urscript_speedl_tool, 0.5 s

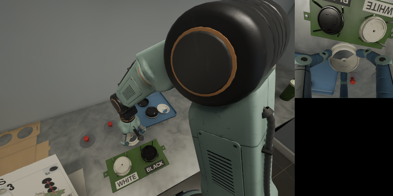R -77 578 317, 1 100 0, -99 1 -11, 65, tips 0 -39 146, 34 20 146, -37 21 146. Base. Camera 685, 0 71 70, 100 0 0

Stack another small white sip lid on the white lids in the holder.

speedl(in_tool([0.179, 0.092, 0.007, 0.00, 0.00, 0.36]), a=5)
rq_move(165)
set_thumb([0.000, 0.000, 0.000])
set_index([0.000, 0.000, 0.000])
set_middle([0.000, 0.000, 0.000])
set_base([0.000, 0.000, 0.000])
